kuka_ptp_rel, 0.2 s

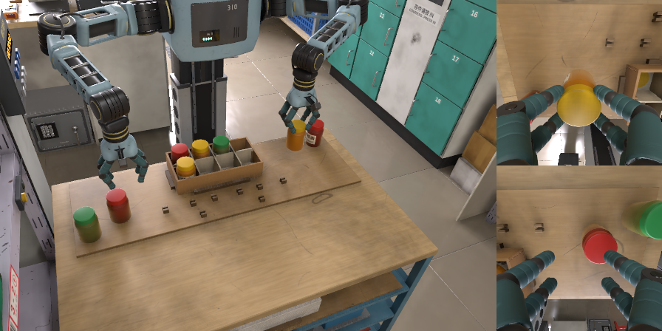R joints 106 70 -116 89 -84 80 -69, 482 -419 139, -1 1 -100, -6 -100 -1, 55, tips 19 -36 131, 19 36 131, -19 36 131, -19 -36 131. L joints 102 33 -106 99 -81 80 -30, 473 107 164, 0 1 -100, -6 -100 -1, 31, tips 19 23 130, 19 -24 130, -19 -24 131, -19 24 131. Torso joints 753. Base. Camera 1295 -497 855, -67 36 -65, 43 90 5

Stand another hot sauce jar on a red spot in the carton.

R: PTP_REL {A1 -1.66, A2 -0.56, A3 -0.51, A4 -2.86, A5 0.42, A6 -1.85, A7 -2.36}
R: GRIP(55.2)
L: PTP_REL {A1 -0.64, A2 -9.43, A3 1.05, A4 -4.89, A5 0.99, A6 -0.35, A7 4.56}
L: GRIP(16.7)
